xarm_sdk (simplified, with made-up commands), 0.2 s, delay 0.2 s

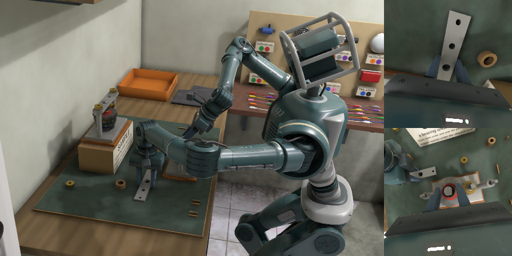R 434 74 147, 56 7 -83, 13 -99 0, 36. L 523 226 27, 1 0 -100, 99 12 1, 36. Base. Camera 134 1255 825, 20 -86 -46, -96 -27 8
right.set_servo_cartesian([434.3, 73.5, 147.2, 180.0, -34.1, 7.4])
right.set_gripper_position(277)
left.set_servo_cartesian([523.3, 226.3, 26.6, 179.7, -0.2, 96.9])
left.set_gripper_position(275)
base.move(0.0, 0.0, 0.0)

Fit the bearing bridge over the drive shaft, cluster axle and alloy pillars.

right.set_servo_cartesian([444.0, 46.3, 221.7, 180.0, -34.1, 6.6])
left.set_servo_cartesian([523.3, 226.0, 42.9, 179.7, -0.3, 96.4])
left.set_gripper_position(0)
base.move(0.1, 0.0, 0.0)
